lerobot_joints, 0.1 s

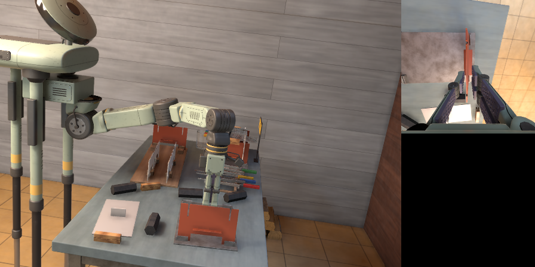R joints 4 107 92 55 74 96 -64, 777 -361 151, 0 -5 -100, 8 -100 5, 15. Torso joints 612. Base. Camera 815 -1494 659, -8 96 -26, 99 11 11
{"j1.pos": 4.0, "j2.pos": 107.1, "j3.pos": 91.8, "j4.pos": 54.8, "j5.pos": 73.5, "j6.pos": 95.8, "j7.pos": -64.4, "grip.pos": 13, "t1.pos": 612.2, "forward.pos": 0.0, "left.pos": 0.0, "turn_left.pos": 0.0}

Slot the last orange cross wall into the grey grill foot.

{"j1.pos": -4.3, "j2.pos": 109.8, "j3.pos": 89.1, "j4.pos": 64.5, "j5.pos": 71.2, "j6.pos": 96.6, "j7.pos": -66.6, "grip.pos": 26, "t1.pos": 612.1, "forward.pos": -0.1, "left.pos": 0.1, "turn_left.pos": 0.0}
